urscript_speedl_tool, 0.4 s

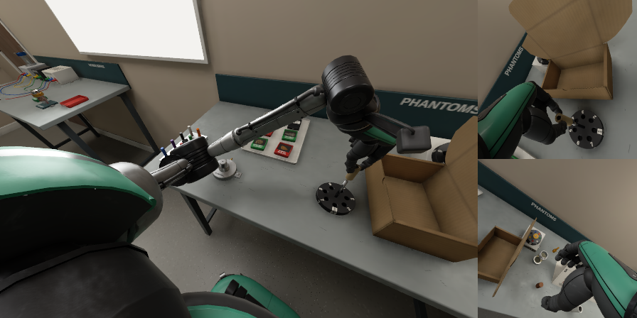R 497 41 28, 0 100 0, 55 0 84, 70, tips 15 4 125, 21 89 126, 4 89 125, -12 90 122, -27 88 109. L 250 293 238, 1 100 0, -98 1 -22, 4, tips 15 -32 124, 16 -58 125, 7 -45 63, -10 -42 56, -22 -42 51. Base. Head 33 40. Camera 1293, -5 72 69, 100 7 0

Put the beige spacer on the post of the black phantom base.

speedl(in_tool([0.000, 0.000, 0.000, 0.00, 0.00, 0.00]), a=5) # right
rq_move(68) # right
set_thumb([0.000, 0.000, 0.000]) # right
set_index([0.000, 0.000, 0.000]) # right
set_middle([0.000, 0.000, 0.000]) # right
set_ring([0.000, 0.000, 0.000]) # right
set_little([0.000, 0.000, 0.000]) # right
speedl(in_tool([-0.005, -0.005, 0.040, 0.02, 0.01, 0.00]), a=5) # left
rq_move(255) # left
set_thumb([0.000, 0.000, 0.000]) # left
set_index([0.000, 0.000, 0.000]) # left
set_middle([0.000, 0.000, 0.000]) # left
set_ring([0.000, 0.000, 0.000]) # left
set_little([0.000, 0.000, 0.000]) # left
set_base([0.000, 0.000, 0.000])
set_head([0.00, 0.00])
